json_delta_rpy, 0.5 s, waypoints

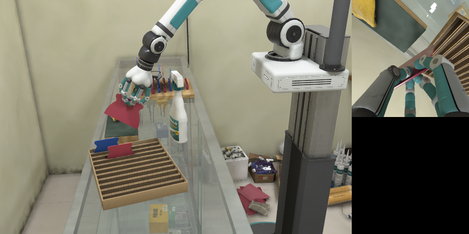R 694 119 190, 42 -2 -91, 21 97 8, 1, tips 0 -6 146, 24 -8 145, 5 7 144, -6 8 144, -25 -7 145. Base. Camera 590 1445 696, -5 -92 -40, -100 7 -2

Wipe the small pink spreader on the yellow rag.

{"arm": {"position": {"x": 14.2, "y": -134.9, "z": -11.0}, "rotation": {"roll": 26.3, "pitch": -10.7, "yaw": -29.1}, "thumb": {"thumb_x": 0.0, "thumb_y": 13.5, "thumb_z": -8.1}, "index": {"index_x": -0.1, "index_y": 3.2, "index_z": -0.7}, "middle": {"middle_x": -8.8, "middle_y": -10.8, "middle_z": -8.8}, "ring": {"ring_x": 8.0, "ring_y": -10.1, "ring_z": -8.0}, "little": {"little_x": 0.1, "little_y": 4.2, "little_z": -0.9}}, "base": {"forward": 0.0, "left": -0.8, "turn_left": 0.0}}
